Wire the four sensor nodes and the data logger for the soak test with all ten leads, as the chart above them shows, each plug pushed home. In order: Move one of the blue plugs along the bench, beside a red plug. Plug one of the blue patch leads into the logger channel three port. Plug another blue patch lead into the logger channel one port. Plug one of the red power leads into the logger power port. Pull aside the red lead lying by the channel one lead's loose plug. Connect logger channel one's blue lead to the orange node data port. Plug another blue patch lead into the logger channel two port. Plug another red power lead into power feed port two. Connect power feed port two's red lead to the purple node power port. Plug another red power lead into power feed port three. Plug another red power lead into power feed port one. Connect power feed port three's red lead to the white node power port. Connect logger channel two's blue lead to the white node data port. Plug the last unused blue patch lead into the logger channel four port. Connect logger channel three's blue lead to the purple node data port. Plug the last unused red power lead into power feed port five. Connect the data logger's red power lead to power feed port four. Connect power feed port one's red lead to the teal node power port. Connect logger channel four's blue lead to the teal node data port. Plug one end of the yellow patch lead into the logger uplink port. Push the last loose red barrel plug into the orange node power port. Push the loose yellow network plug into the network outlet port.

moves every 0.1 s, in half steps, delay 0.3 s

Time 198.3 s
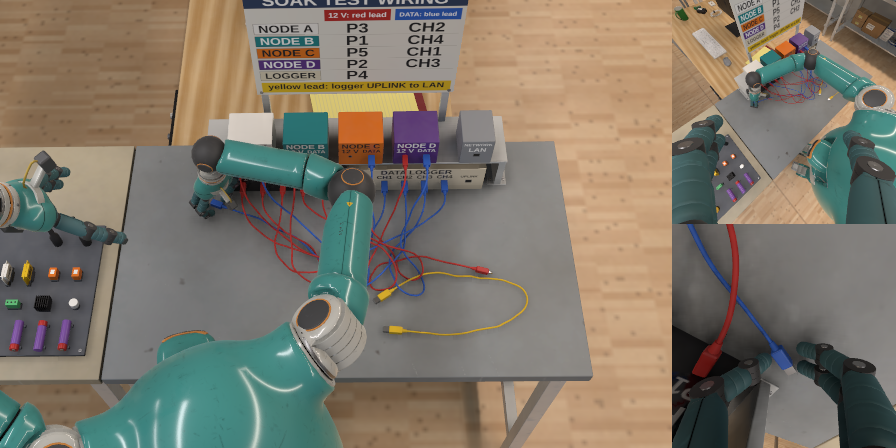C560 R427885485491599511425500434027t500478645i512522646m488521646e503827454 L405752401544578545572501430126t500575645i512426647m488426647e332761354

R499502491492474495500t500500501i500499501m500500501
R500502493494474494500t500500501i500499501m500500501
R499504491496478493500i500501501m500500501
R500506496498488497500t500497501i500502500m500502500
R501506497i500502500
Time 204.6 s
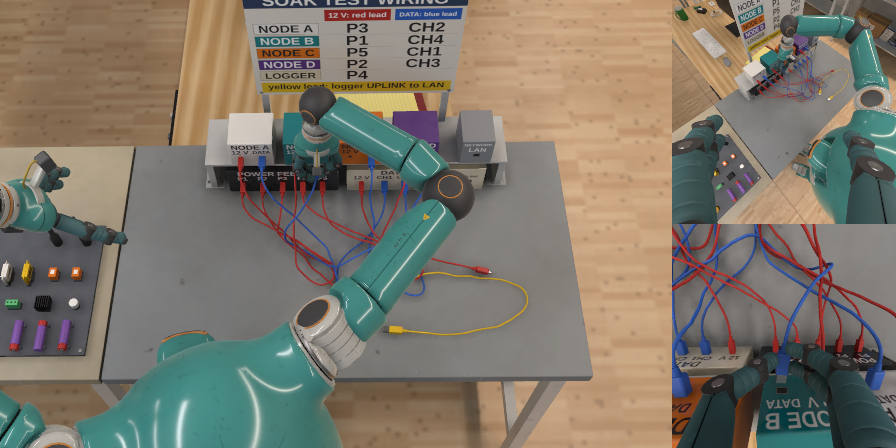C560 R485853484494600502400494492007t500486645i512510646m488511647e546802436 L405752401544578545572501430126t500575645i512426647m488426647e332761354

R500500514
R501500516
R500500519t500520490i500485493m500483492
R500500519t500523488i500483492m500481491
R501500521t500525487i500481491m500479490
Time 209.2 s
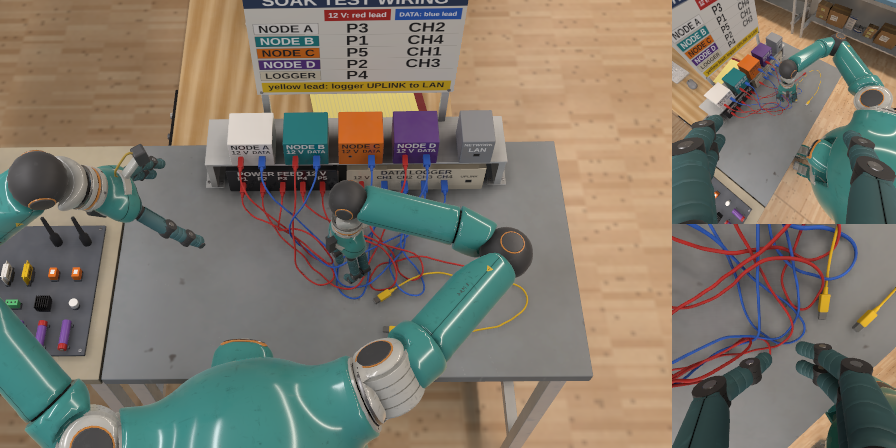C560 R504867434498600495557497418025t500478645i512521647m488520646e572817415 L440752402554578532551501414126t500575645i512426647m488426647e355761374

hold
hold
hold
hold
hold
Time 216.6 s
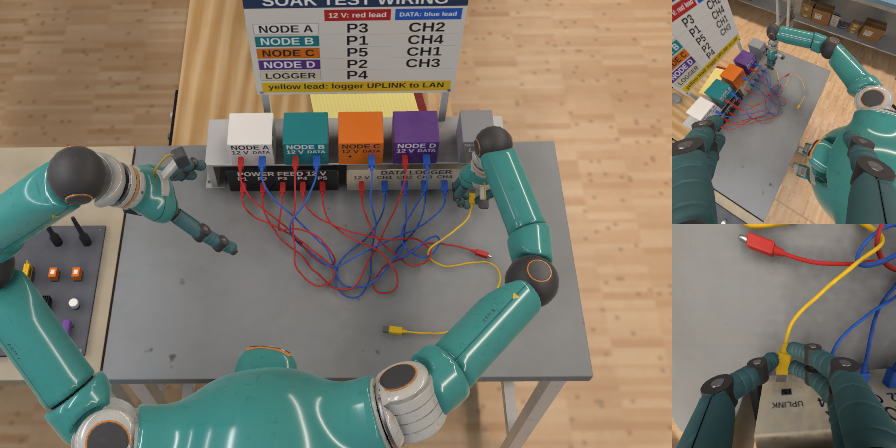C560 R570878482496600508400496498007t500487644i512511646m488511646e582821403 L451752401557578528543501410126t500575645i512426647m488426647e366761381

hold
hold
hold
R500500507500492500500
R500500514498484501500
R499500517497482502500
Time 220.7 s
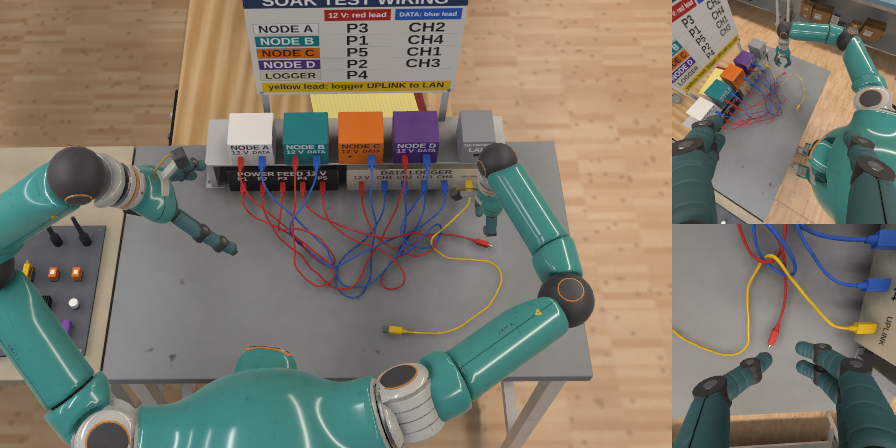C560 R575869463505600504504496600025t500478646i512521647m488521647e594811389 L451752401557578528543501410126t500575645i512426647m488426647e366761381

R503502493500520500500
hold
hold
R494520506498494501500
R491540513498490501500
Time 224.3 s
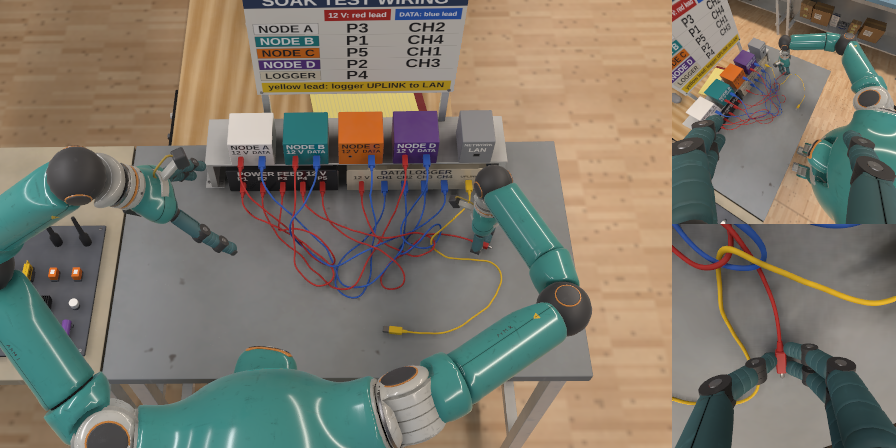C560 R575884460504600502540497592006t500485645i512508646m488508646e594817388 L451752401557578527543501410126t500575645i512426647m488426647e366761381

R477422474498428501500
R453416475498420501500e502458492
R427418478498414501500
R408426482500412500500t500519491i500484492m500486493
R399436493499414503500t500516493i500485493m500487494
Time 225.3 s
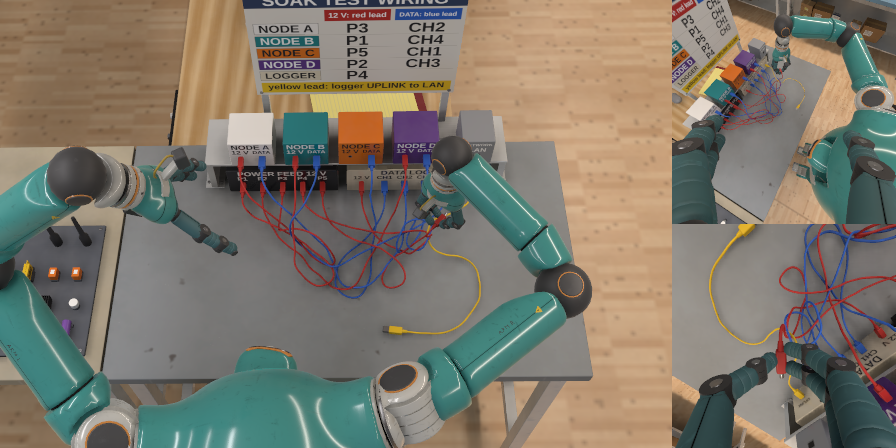C560 R544848453499600504419496558006t500485645i512508647m488508646e592806392 L451752401557578528543501410126t500575645i512426647m488426647e366761381

R390492558500452500500t500521490i500482491m500485493e406480569
R401502572501474502500t500522489i500481490m500484492e402490562
R415516579t500524488i500479489m500482491
R442534577
R467538568503502501500
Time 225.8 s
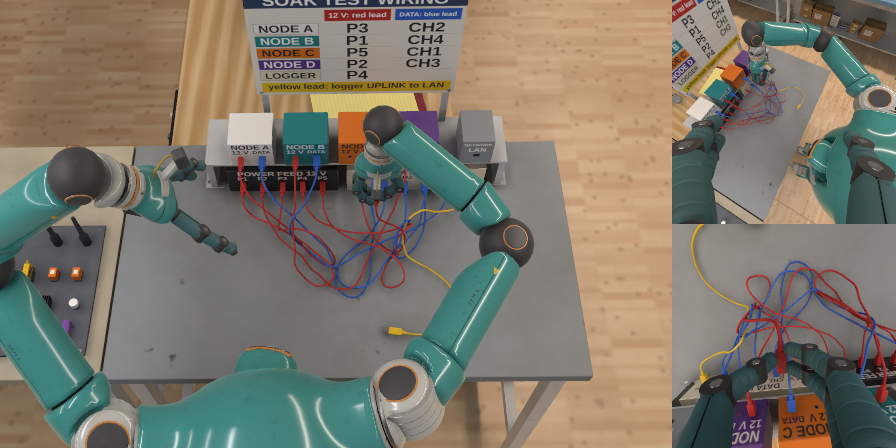C560 R513842465497600501400497501006t500485645i512508647m488508646e570805413 L451752401557578528543501410126t500575645i512426647m488426647e366761381

R488538552
R499530536
R502520518t500521489i500481490m500483492
R502508506t500516493i500485493m500487494
hold
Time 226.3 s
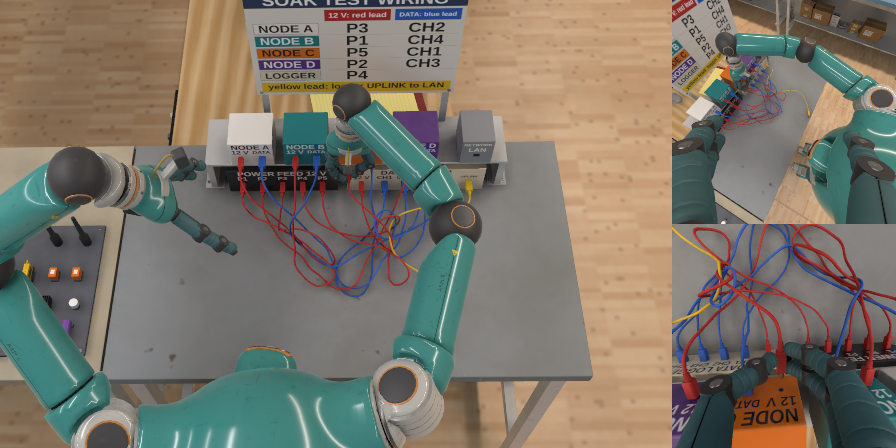C560 R502850482496600501400496500006t500485645i512508647m488508646e549807424 L451752401557578528543501410126t500575645i512426647m488426647e366761381

hold
hold
hold
R502502511502498499500
R502504522502496499500
R502502525
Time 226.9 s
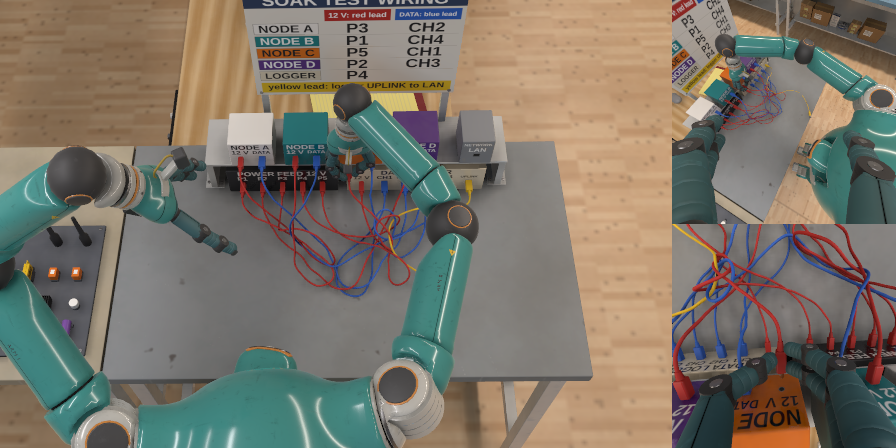C560 R502852484496600501400496500006t500485645i512508647m488508646e548808424 L451752401557578528543501410126t500575645i512426647m488426647e366761381

R503500519
R501500516
R500500514
R501500516502500499500t500518492i500484492
R500500519t500521490i500482491m500484492
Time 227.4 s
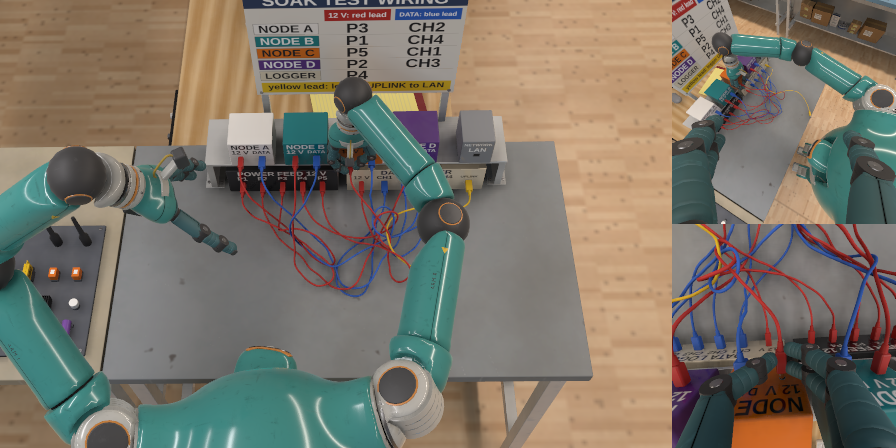C560 R502853489496600502400496499006t500485645i512508647m488508646e544808425 L451752401557578528543501410126t500575645i512426647m488426647e366761381

R501500521t500523488i500480489m500482491
R501500521t500524488i500479489
R499502517i500480489m500481490
Rt500524487i500480490
hold
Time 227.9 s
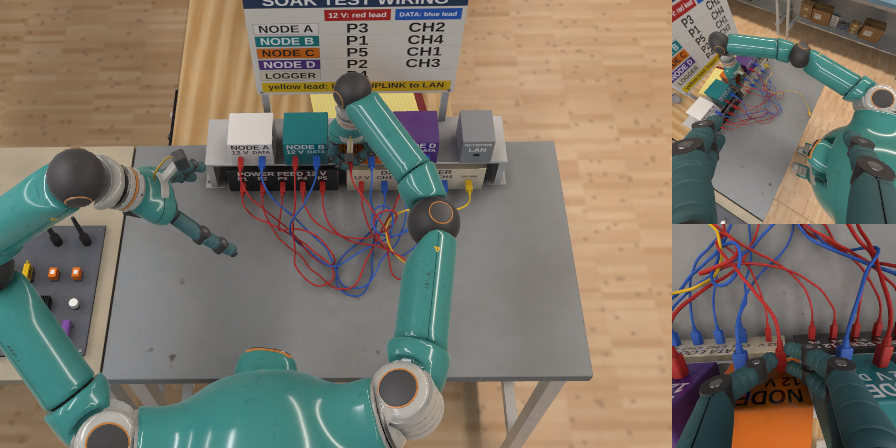C560 R502852491497600501400497498006t500485645i512508646m488508646e540807426 L451752400557578528543501410126t500575645i512426647m488426647e366761381

hold
R502500511t500519491i500485493m500486493
R502500506t500507498i500495498m500495498
R501496502t500499500i500501500m500501500
R500492500t500498500i500502500m500502500
R500480493500500500500t500497500i500503500m500503500
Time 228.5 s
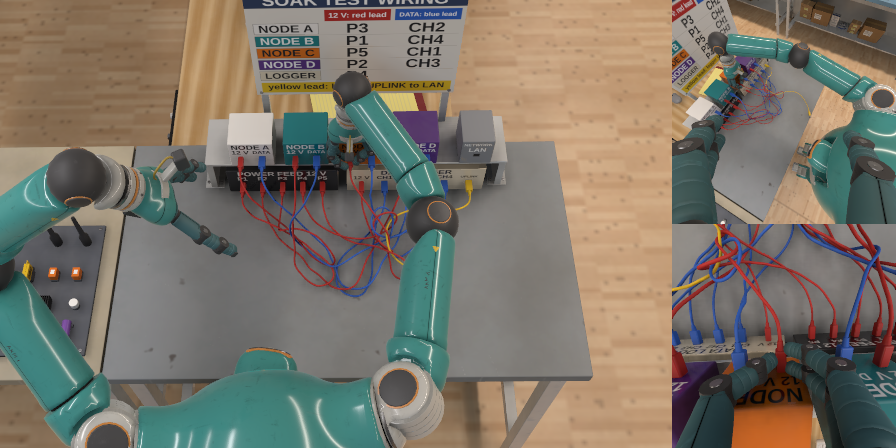C560 R502852491497600501400497498006t500485645i512508646m488508646e539807426 L451752400557578528543501410126t500575645i512426647m488426647e366761381

R499464484500498500500t500496499i500503499m500504499
R494462468500492500500t500494500i500510500m500510500
R485466450501482502500t500497500
R471480428503462501500e546494487
R459490405503444501500
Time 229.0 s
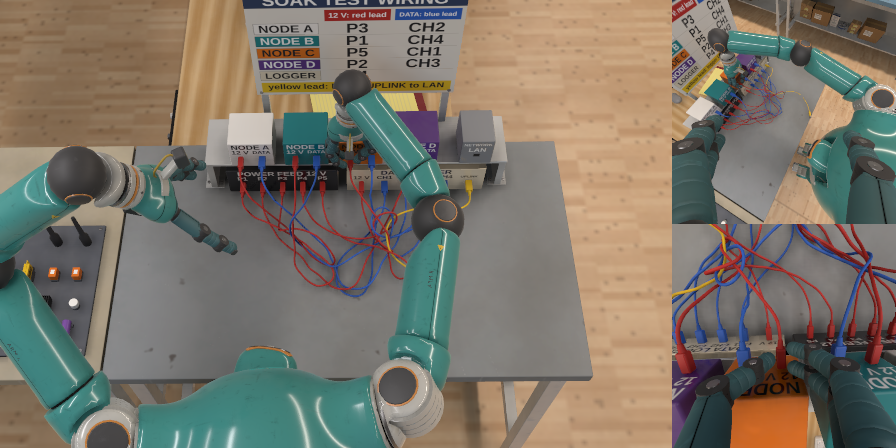C560 R502848489497600502400497498013t500481645i512512647m488512646e542806426 L451752401557578528543501410126t500575645i512426647m488426647e366761381

R451498389503434501500
R445500383502428503500
R445512383502426503500
R446522385502428503500
R446536385500428504500
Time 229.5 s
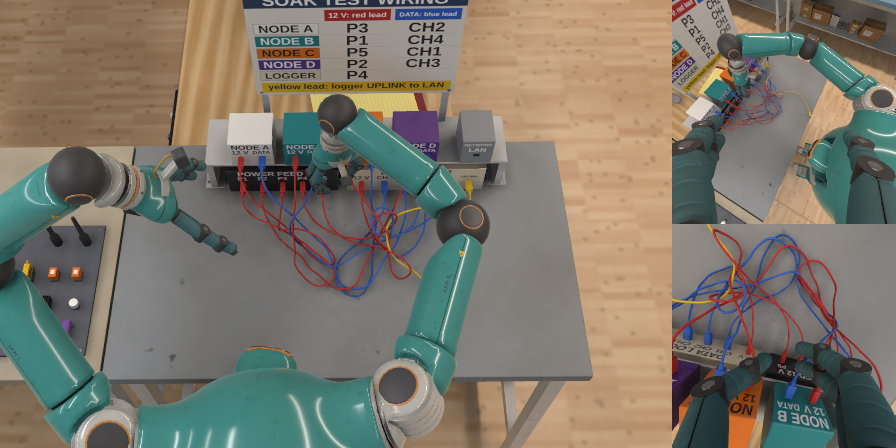C560 R493843468495600504409498459025t500478645i512520647m488520647e553805422 L451752401557578527543500410126t500575645i512426647m488426647e366761381

R448544391499430506500e492528503
R449556393499432506500
R451562396499436506500
R453564400499438506500
R455560403499440506500
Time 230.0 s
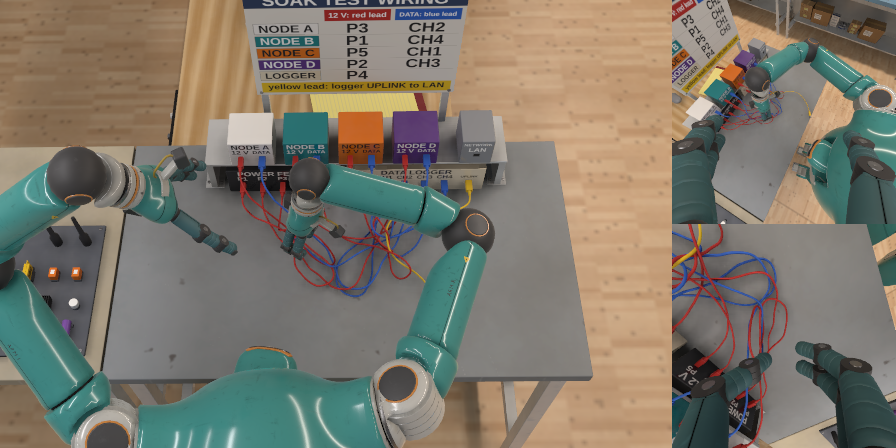C560 R478850438490599502455497411025t500478645i512521647m488520647e555812422 L451752401557578527543501410126t500575645i512426647m488426647e366761381

R459556412499444506500
R467544429499454506500
R475534445499466503500
R482522464499478503500
R491512482498488501500
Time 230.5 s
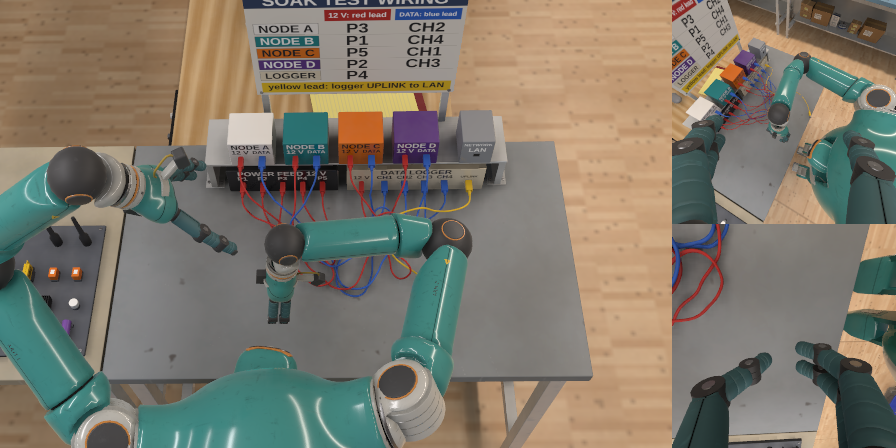C560 R465867411487599495511497401025t500478645i512521647m488520647e546824424 L451752401557578528543501410126t500575645i512426647m488426647e366761381

hold
R500500500500500500500
hold
hold
B500499501
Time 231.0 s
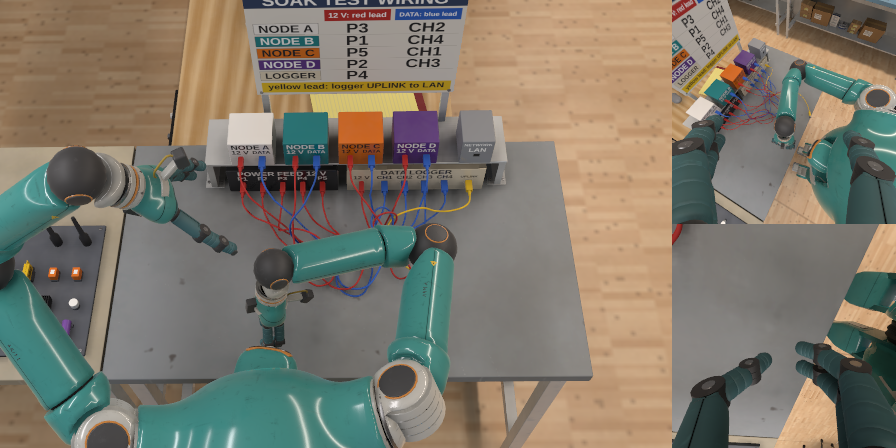C560 R461872402486599492530497405025t500478645i512521647m488520647e541828424 L451752401557578528543501410126t500575645i512426647m488426647e366761381

B499496502
B497493504
B494489506
B493484508
B492480509
B490477511
B489474513
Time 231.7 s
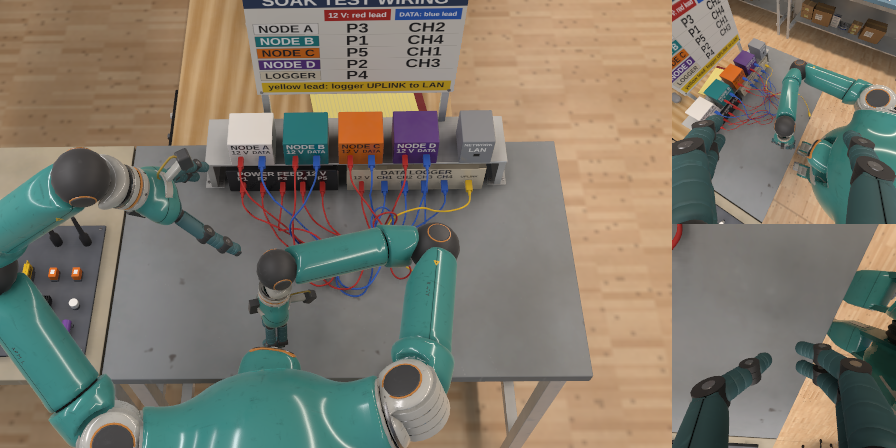C560 R463872402486599492531496405025t500478645i512521647m488520647e543828424 L453752400556578528544500410126t500575645i512426647m488426647e369761379

B488471515
B487469516
B486467517
B485464518
B484463518
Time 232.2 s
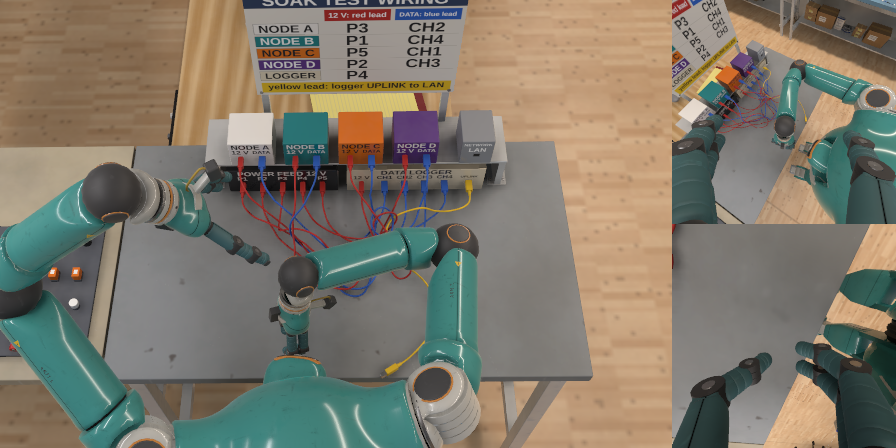C560 R473872398487599491535497406025t500478645i512521647m488520647e552828424 L464752396555578531548500412126t500575645i512426647m488426647e380761371

B484463518
B484462519
B484461520
B485462519
B485463519
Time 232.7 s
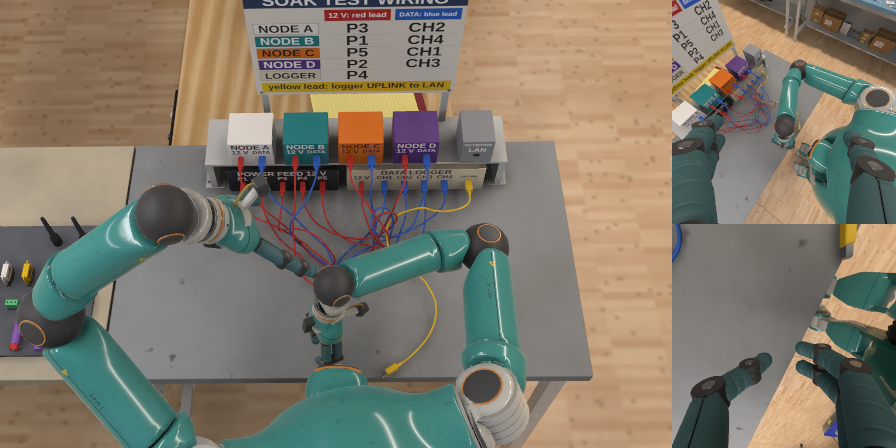C560 R490872392487599491541497409025t500478645i512521647m488520647e566828424 L480752390553578534554501416126t500575645i512426647m488426647e398761360

B485464518
B486466517
R500500500 B486468516
B487471515
B489474513
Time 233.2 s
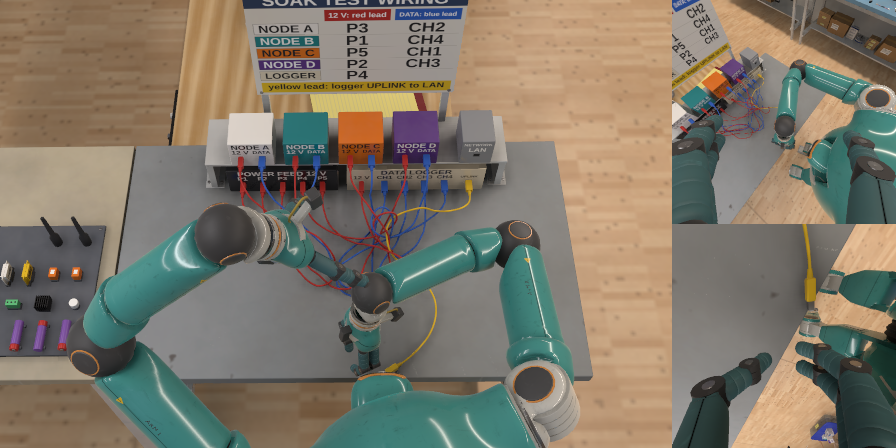C560 R506872389488599490548497412025t500478645i512521647m488520647e580828425 L497752385550578538560501420126t500575645i512426647m488426647e418761349

B490476512
B492480510
B493483509
B494487507
B496491505
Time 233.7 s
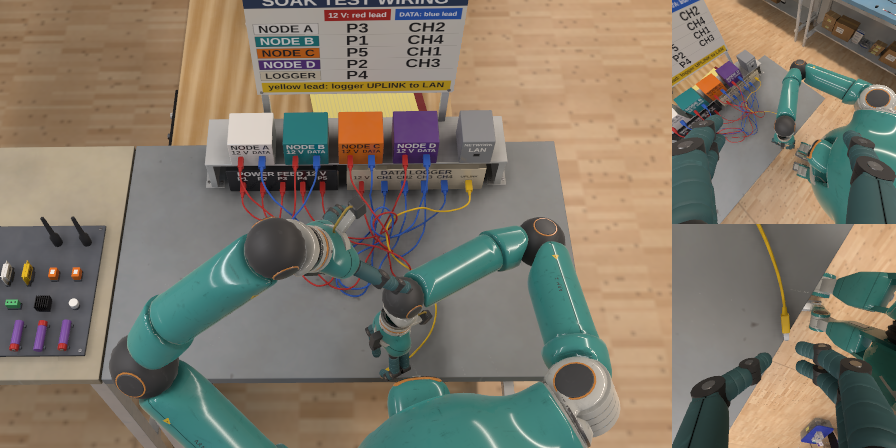C560 R520872386489599489553497415025t500478645i512521647m488520647e591828427 L510752383548578541564501423126t500575645i512426647m488426647e433761342

B498495502
hold
hold
hold
hold
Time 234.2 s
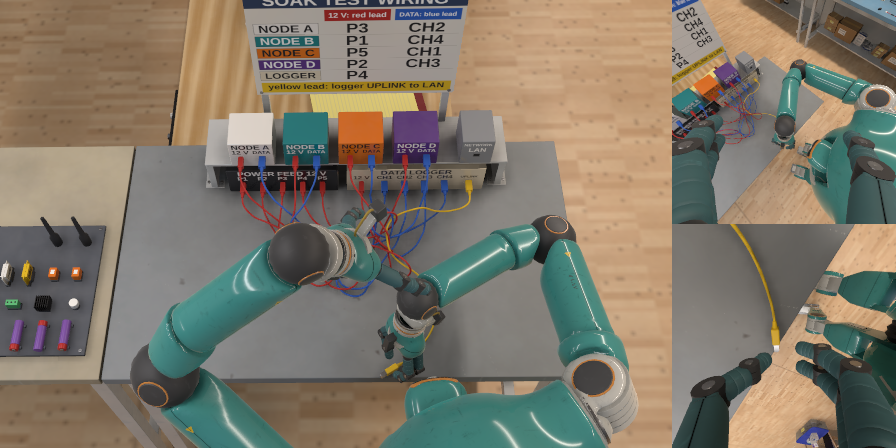C560 R525872386489599489555497416025t500478645i512521647m488520647e596828428 L516752382547578542566501425126t500575645i512426647m488426647e439761339

hold
hold
hold
R500518507
R501536513500502500500
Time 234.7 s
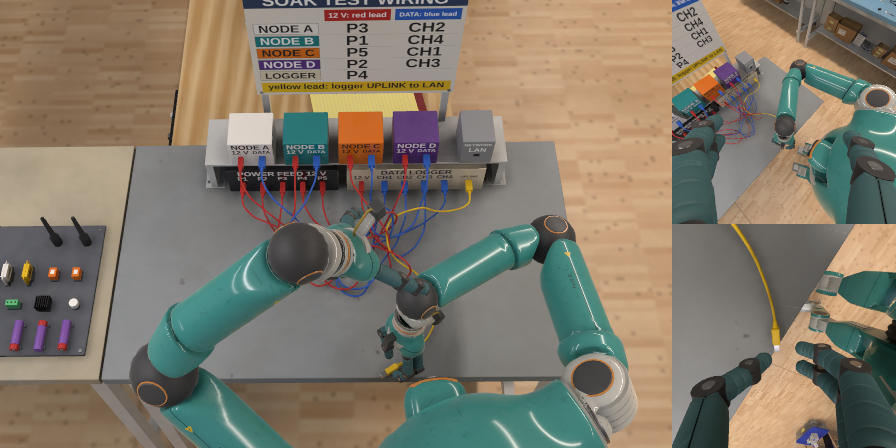C560 R525872386489599489554497416025t500478645i512521647m488520647e596828428 L516752382547578542566501425126t500575645i512426647m488426647e439761340

R502550515
R502552511
R500544504
R498528501
R500514500
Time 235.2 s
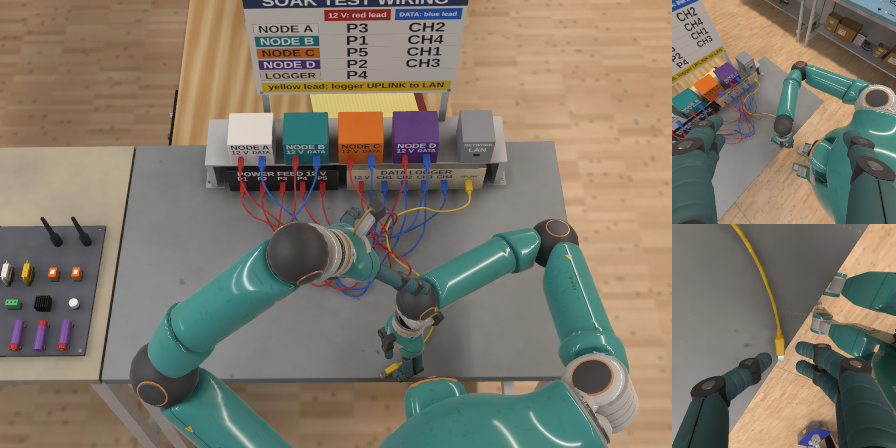C560 R525879388489599489554496416025t500478645i512521647m488520647e598832427 L516752382547578542566501425126t500575645i512426647m488426647e439761340

hold
hold
R500502500
R497502499
R496506498500498500500
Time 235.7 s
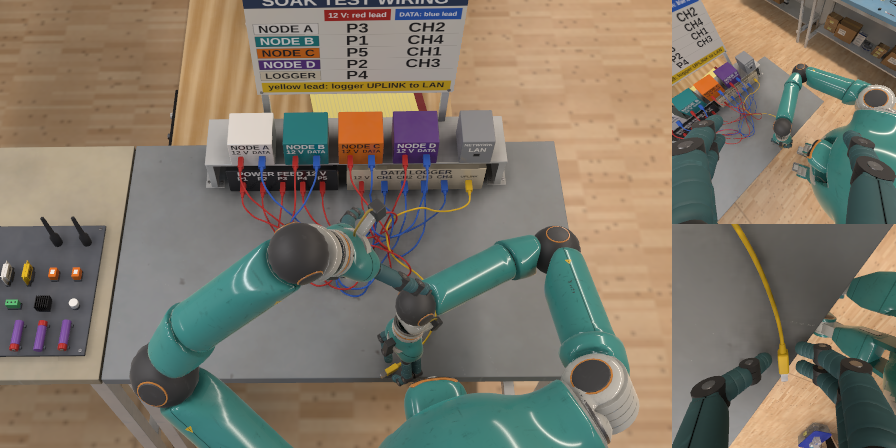C560 R525886389489599489554496416025t500478645i512520646m488520647e599835426 L516752382547578542566501425126t500575645i512426647m488426647e439761340

R496510498
R497512499t500500501
Rm500499500
Rt500502500i500498500m500497499
Rt500505498i500495499m500495498
Rt500506498i500494499m500495498
Rt500509497i500491498m500493498
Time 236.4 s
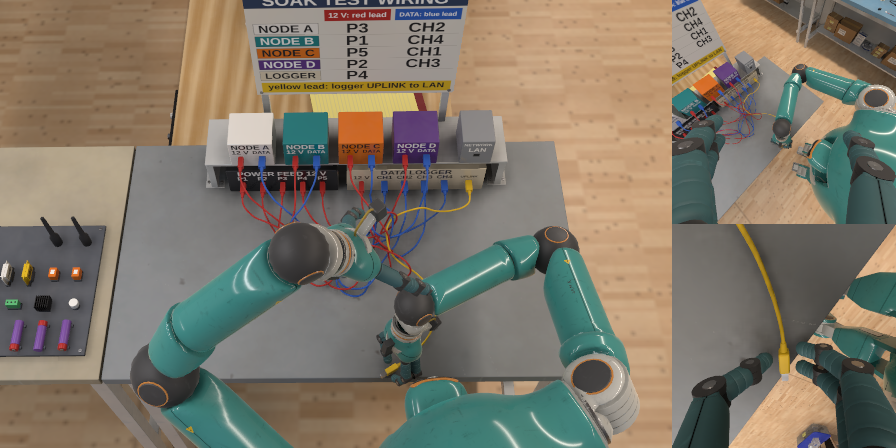C560 R525886389489599489555497416024t500479645i512521646m488520647e599835426 L516752382547578542566501425126t500575645i512426647m488426647e439761340

Rt500509497i500491498m500493498
Rt500507498i500491499m500494499
Rt500505499i500493500m500494499
Rt500505498m500494498
Rt500506498i500493500m500493498
